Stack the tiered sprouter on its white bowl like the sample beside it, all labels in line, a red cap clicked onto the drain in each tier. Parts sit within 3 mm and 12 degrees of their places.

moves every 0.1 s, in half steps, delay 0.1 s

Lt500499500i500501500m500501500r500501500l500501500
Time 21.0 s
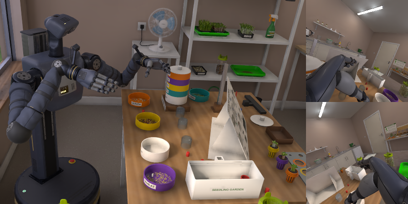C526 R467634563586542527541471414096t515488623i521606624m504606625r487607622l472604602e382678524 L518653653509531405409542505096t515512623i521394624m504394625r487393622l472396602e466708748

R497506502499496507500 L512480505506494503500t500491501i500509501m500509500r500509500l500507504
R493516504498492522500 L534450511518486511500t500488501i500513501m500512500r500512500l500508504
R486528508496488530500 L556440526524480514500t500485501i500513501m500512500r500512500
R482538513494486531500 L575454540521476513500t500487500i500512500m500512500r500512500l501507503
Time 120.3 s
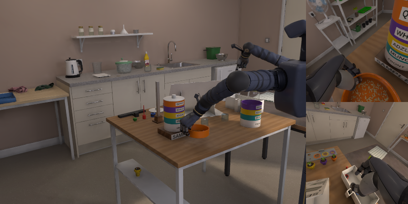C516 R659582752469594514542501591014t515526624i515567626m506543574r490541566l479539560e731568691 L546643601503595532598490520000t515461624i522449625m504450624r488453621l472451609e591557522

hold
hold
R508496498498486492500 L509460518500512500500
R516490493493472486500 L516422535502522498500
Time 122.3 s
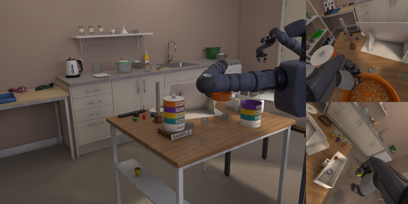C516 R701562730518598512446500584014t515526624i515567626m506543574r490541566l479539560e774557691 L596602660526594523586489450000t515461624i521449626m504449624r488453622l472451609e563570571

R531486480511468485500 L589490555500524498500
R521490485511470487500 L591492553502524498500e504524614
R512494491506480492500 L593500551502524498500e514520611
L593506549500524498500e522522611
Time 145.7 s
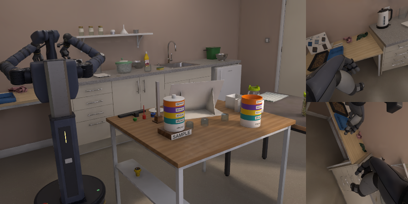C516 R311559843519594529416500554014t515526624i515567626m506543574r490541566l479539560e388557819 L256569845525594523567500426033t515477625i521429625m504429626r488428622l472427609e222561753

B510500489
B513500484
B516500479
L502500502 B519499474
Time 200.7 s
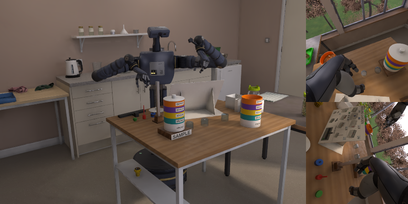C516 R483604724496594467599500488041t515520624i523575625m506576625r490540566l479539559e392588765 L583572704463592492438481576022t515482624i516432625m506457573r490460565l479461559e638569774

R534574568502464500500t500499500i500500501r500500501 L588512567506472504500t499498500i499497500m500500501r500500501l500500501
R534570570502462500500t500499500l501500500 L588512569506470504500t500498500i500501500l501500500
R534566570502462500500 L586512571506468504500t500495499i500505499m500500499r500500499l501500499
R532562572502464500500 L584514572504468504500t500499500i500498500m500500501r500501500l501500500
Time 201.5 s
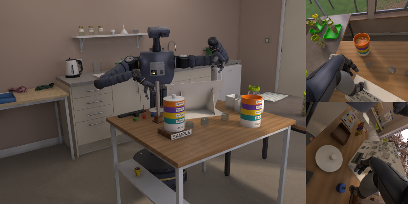C516 R497632755513595471591501542041t515519624i524575626m506575625r490540567l479539560e395604769 L620579735463591480411472537019t515477624i515429625m506457575r490460566l479461560e648565821

R520540569502464498500 L566524571502462502500e485492597
R516536565502464500500 L562526569502462500500e481494591
R511532559500464500500 L558528567502462500500
R505532548500462500500 L552532565500462500500
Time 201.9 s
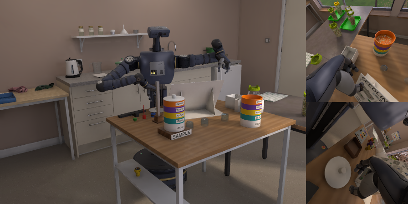C516 R502641770520595476576500565041t515519624i524575626m506575625r490540567l479539560e399610769 L635584749470591471405471510020t515477624i515429625m506457575r490460566l479461560e644564841

R502532534502464500500 L548536566500462498500
R501520516502478500500 L544538566502462496500
R498506504 L542542564502462496500
R498500500 L538548564504462494500e469498556
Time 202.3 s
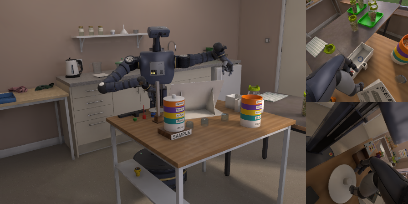C516 R502646776525595481561500579041t515519624i524575626m506575625r490540567l479539560e401611769 L645592763480591464405473483020t515477624i515429625m506457575r490460566l479461560e637562856

L534554566504464492500e469502548
L530564566504464492500
L528572567505464490500
L524580565507468490500
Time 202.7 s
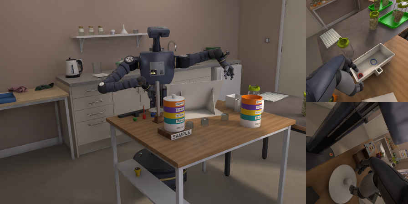C516 R502646776525595481561500579041t515519624i524575626m506575625r490540567l479539560e400611769 L653605778496592462412478457020t515477624i515429625m506457575r490460566l479461560e630561866

L517584563509474487500
L513588561509482487500e483498517
L511590559509488487500e487502515
L507592558509496487500e489502513
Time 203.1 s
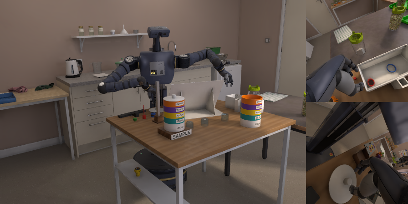C516 R502646776525595481561500579041t515519624i524575626m506575625r490540567l479539560e400611769 L658624791510594468420489441020t515477624i515429625m506457575r490460566l479461560e626560870

L503592560509502489500
L497590562508508492500
L493582562506514492500
L492550540504512496500
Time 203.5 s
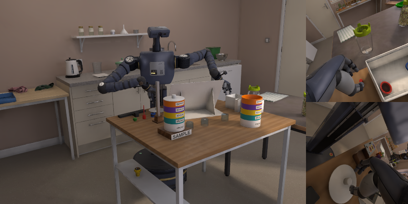C516 R502646776525595481561500579041t515519624i524575626m506575625r490540567l479539560e400611769 L658644805516595473417498444020t515477624i515429625m506457575r490460566l479461560e622560874

hold
L500500500
hold
hold
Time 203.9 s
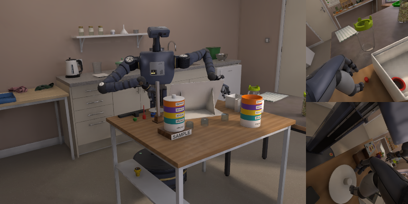C516 R502646776525595481561500579041t515519624i524575626m506575625r490540567l479539560e400611769 L658648808516595474415500447020t515477624i515429625m506457575r490460566l479461560e622560875

hold
R508520496 L506518492
R515538489 L511538481
R517544489 L513544481
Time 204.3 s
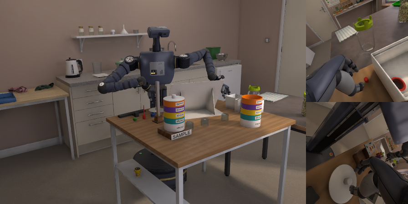C516 R503649775525595481561500579041t515519624i524575626m506575625r490540567l479539560e402614769 L658651807516595474415500447020t515477624i515429625m506457575r490460566l479461560e625563872

R512540493 L509540489
R504532498 L502530496
R498522500 L498522500
hold
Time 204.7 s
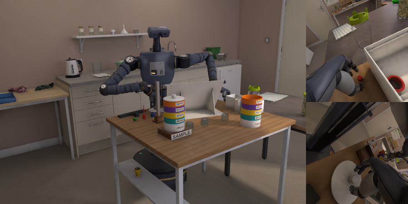C516 R505657774525595481561500579041t515519624i524575626m506575625r490540567l479539560e403616770 L660658805516595474415500447020t515477624i515429625m506457575r490460566l479461560e628567869

R500504500 L500504500
hold
hold
Rt500504500i500494500m500496500
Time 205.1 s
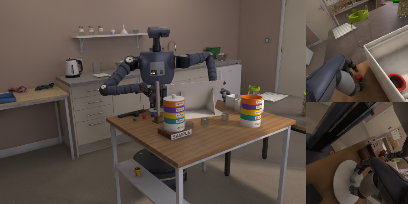C516 R505658774525595481561500579041t515519624i524575626m506575625r490540567l479539560e403616771 L660660805516595474415500447020t515477624i515429625m506457575r490460566l479461560e628568869

Rt500505500m500495500
Ri500493500m500495500
Rt500504500i500493500m500495500
Rt500504500i500493500m500495500
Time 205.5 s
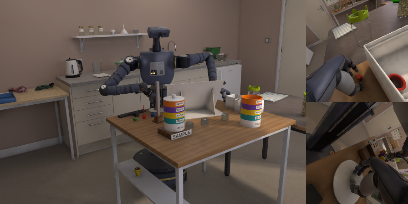C516 R505658774525595481561500579028t515524624i524567626m506569625r490540567l479539560e403616771 L660659805516595474415500447020t515477624i515429625m506457575r490460566l479461560e628568869

Rt500504500i500493499m500495500
Rt500504500i500493499m500495500
Rt500499500i500498500m500495500
Rm500495500
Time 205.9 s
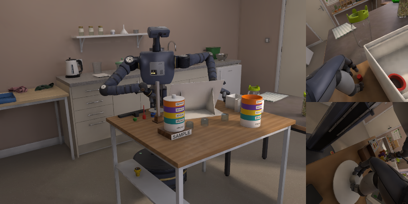C516 R505657774525595481561500579021t515526625i524561626m506562626r490540567l479539560e403616771 L660659805516595474415500447020t515477624i515429625m506457575r490460566l479461560e628568869

Rm500497500
Rt501509499i499496499m500499499r500500499
Rt501515497i499493498m500497498r500500497l500500497
Rt501513497i499494498
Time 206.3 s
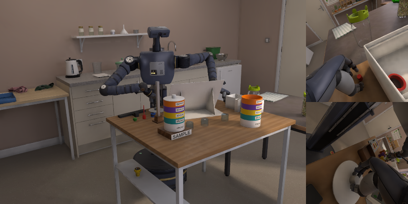C516 R505657774525595481561500579019t515527625i524561626m506561625r490540565l479539559e403616771 L660659805516595474415500447020t515477624i515429625m506457575r490460566l479461560e628568869

Rt501512497i499493498m500495498r500500497l501500497 Lt500497500i499502500
Rt501512497r500500497l501501497 Lt500496500i499503500
R500498500r500500497 Li500503500
Rt501513497r500500497l500500498 Lt500497500i500504500
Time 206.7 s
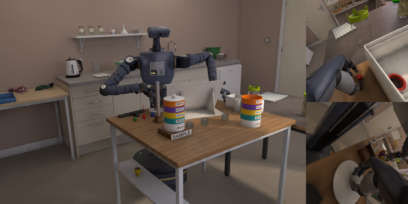C516 R505657774525595481561500579018t515527625i524561626m506561625r490540561l479540555e403616770 L660659805516595474415500447015t515474624i515431625m506457575r490460566l479461560e628568869

Rm500494497r500500497l500500498 Lt500497500
Ri499492497l500500498 Li500504500
Rt501514496r500501497l500501498 Lt500497500i500504500
Lt500497500i500504500
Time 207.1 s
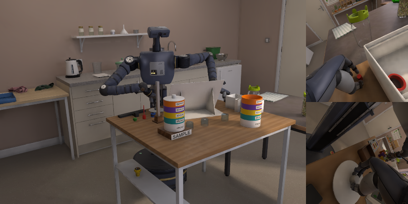C516 R505657774525595481561500579018t515527625i524560625m507561625r490540558l479540552e403616770 L660659805516595474415500447010t515471624i515436625m506457575r490460566l479461560e628568869

Rl500501499 Lt500497500i501504500
Rt502515496r499501499l500501499 Lt500497500i501504500
Lt500497500i501504500
Lt500497500i500502500
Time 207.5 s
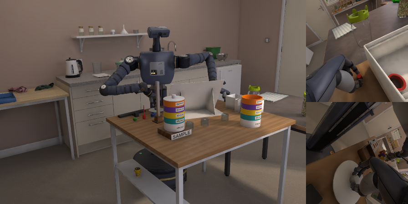C516 R505657774525595481561500579018t515527624i524560625m507561625r490542556l478542551e403616770 L660659805516595474415500447005t515468624i516440625m506457575r490460566l479461560e628568869

Rm499493497r500502499 Li500503499m500500499r500500499l500500499
Rt502516495i498492497 Lt501494498i501507498m500500497r500500497l500500498
Lt501490496i502510496l501500497
Lm500500497r500500497
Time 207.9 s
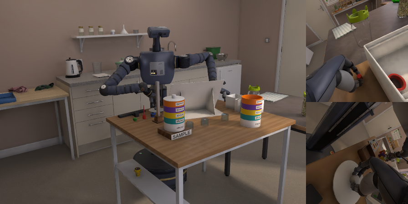C516 R505657774525595481561500579018t515528624i524560625m506561625r490543556l478542551e403616770 L660659805516595474415500447004t515467624i516441625m506457573r490460564l479461558e628568869

R500496500 L500498500t501489497i501510497m500500497r500500497l501499497
R498490500 L500490500m500500497r500500497
R498482500 L500480500m500500497r500500497l500500498
R500468500 L500466500m500500497r500500497l500500498
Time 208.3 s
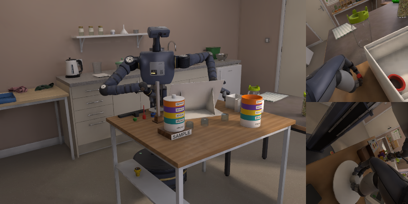C516 R505655774525595481561500579018t515528624i524560625m506561625r490543556l478542551e403616770 L660657805516595474415500447003t516466624i516441625m507456569r490460561l479460555e628566869

R500458500 L500450498
R500470500 L497424490500502500500i502511496m500500497r500499498l500499498
R500490500 L497410482500506500500
L497438486
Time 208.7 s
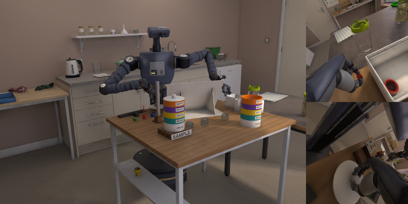C516 R505650774525595481561500579018t515528624i524560625m506561625r490543556l478542551e403614768 L660642803516595474414500449003t515467624i516441625m507456565r490459558l479459552e624559873

L500478496i501510497m500499498r500499499l500499499
hold
hold
Lr499499499
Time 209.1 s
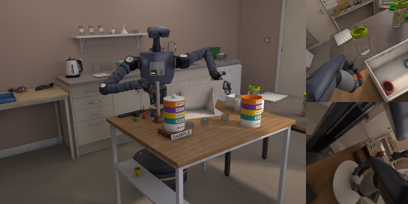C516 R505650774525595481561500579018t515528624i524560625m506561625r490543556l478542551e403614768 L660640802515595473414500449003t515467624i516441625m507455563r490459557l478458551e623558873

hold
R489484491500508500500 L505478488
R476460471500522500500 L518444465e509496489
R461444452500532500500 L525424441500502500500e525498473
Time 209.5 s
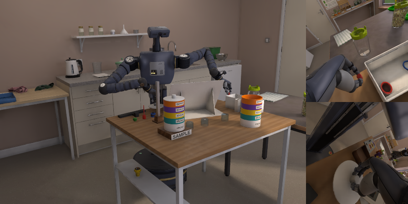C516 R503646771523595479567500574018t515528624i524560625m506561625r490543556l478542551e400611769 L661634799516595473414500449003t515467624i516441625m507455563r490458556l478458551e624557872

R449442441500534500500 L524428423500504500500e540502458
R442444435500532500500 L521438411500506500500e551508441
R440446433500532500500 L519446403500508500500e554512431
R438448431500532502500 L517452399500508500500e554514423
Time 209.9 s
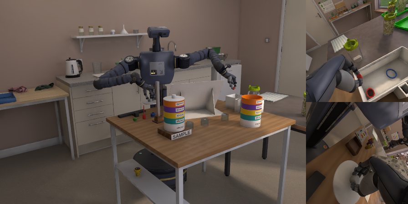C516 R491633757518595474583499556018t515528624i524560625m506561625r490543556l478542551e389600775 L666620780514595473412500453003t515467624i516441625m507455563r490458556l478458551e634558860

R436450431500532502500 L512456397498508500500e550516417
R434450431500532500500 L508458395498510498500e544516418
R434450431500532500500 L506460396500510498500e539516414
R434450433500532500500t503516496i498491497 L504462396500512500500e533520408
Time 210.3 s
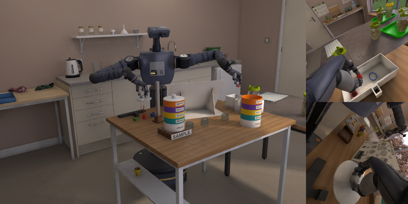C516 R476622743511595471594500534018t515528624i524560625m506561625r490543556l478542551e381591782 L668611758512595472409500459003t515467624i516441625m507455563r490458556l478458551e643562841

R434450433500532500500 L504464394498512500500e527522406
R434452433500534500500 L502468394498510500500
R434452433500536502500 L502470392498510498500
R432452436498536502500 L500472392500512498500
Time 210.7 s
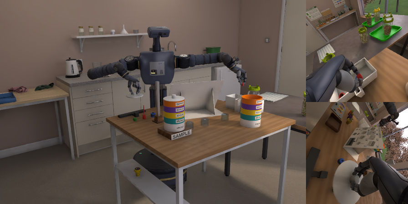C516 R462612728503595470600500509018t515528624i524560625m506561625r490543556l478542551e378584786 L669604735509595470406499467003t515467624i516441625m507455563r490458556l478458551e648567820

R432452436498536500500 L498474392500512500500
R432454436500536500500 L498478392498510500500
R431456438500536502500 L498482390498508500500
R433456438500538502500 L498486388498508498500t500490497r500499499
